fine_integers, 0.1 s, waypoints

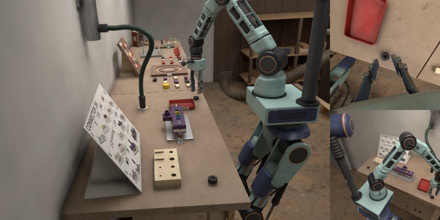R 309 -384 928, 0 0 -100, 58 -81 0, 45. Base. Camera 515 1208 1503, -1 -92 -40, -100 3 -5
30893,-38369,92762,29906,9593,23,4518,0,0,0

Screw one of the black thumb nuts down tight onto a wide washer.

30885,-38376,90755,29992,9382,53,4518,-20,77,-1
